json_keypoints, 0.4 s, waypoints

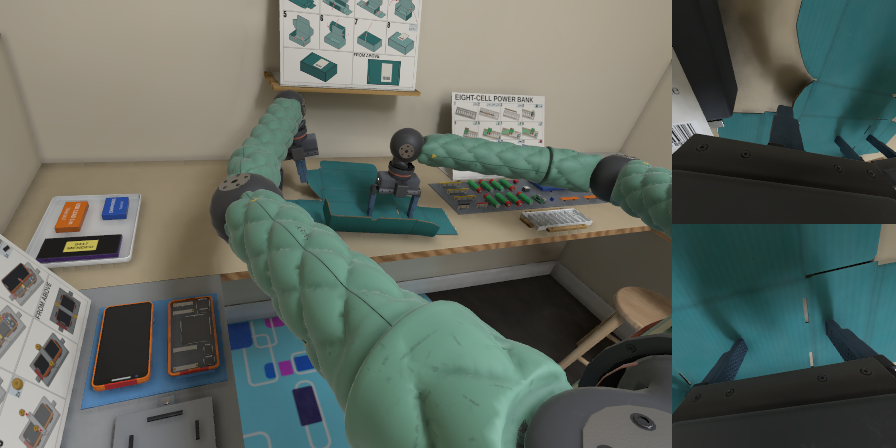R 803 -294 15, 1 0 -100, -42 -91 0, 110. L 997 -114 60, -12 -24 -96, -42 -87 27, 0. Base. Camera 122 426 600, 66 -51 -56, -54 -83 13
{"right": {"points": [802.6, -294.2, 134.7, 830.5, -235.6, 14.8, 775.9, -353.3, 14.7]}, "left": {"points": [1011.2, -85.0, 175.4, 993.1, -122.3, 62.4, 1001.6, -104.9, 57.1]}, "base": [0.0, 0.0, 0.000]}

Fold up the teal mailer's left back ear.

{"right": {"points": [802.0, -294.6, 121.7, 829.5, -235.7, 1.7, 775.5, -353.9, 1.7]}, "left": {"points": [991.2, -128.0, 176.0, 970.0, -170.4, 65.3, 978.6, -153.1, 58.9]}, "base": [-0.1, 0.0, 0.000]}
